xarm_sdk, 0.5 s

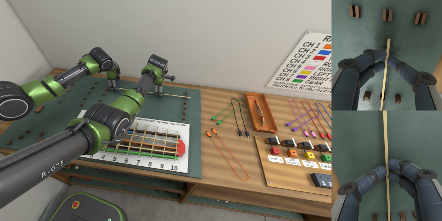R 796 -244 38, -4 -1 -100, -97 -25 5, 0, tips 0 -8 146, 12 10 147, -12 9 146. L 747 2 38, -4 0 -100, 98 20 -4, 0, tips 0 9 146, 12 -8 147, -12 -8 147. Base. Camera 224 -458 650, 59 17 -79, 33 -94 4
right.set_servo_cartesian([796.3, -243.8, 38.2, 177.4, 0.0, -75.8])
right.set_gripper_position(2)
right.move_thumb(0.0, -8.2, 145.6)
right.move_index(11.5, 9.7, 146.7)
right.move_middle(-11.5, 8.8, 146.4)
left.set_servo_cartesian([747.3, 1.6, 38.0, -177.7, -0.2, 101.3])
left.set_gripper_position(1)
left.move_thumb(0.0, 9.0, 145.6)
left.move_index(11.5, -8.2, 146.9)
left.move_middle(-11.5, -8.4, 146.7)
base.move(0.0, 0.0, 0.0)

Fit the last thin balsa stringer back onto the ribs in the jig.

right.set_servo_cartesian([796.9, -244.1, 41.3, 176.8, -0.1, -75.8])
right.set_gripper_position(0)
right.move_thumb(0.0, -2.1, 143.0)
right.move_index(11.5, 5.1, 144.6)
right.move_middle(-11.5, 5.8, 145.1)
left.set_servo_cartesian([747.0, 1.6, 39.9, -177.3, -0.2, 101.2])
left.set_gripper_position(0)
left.move_thumb(0.0, 4.1, 143.8)
left.move_index(11.5, -3.5, 145.2)
left.move_middle(-11.5, -4.4, 145.2)
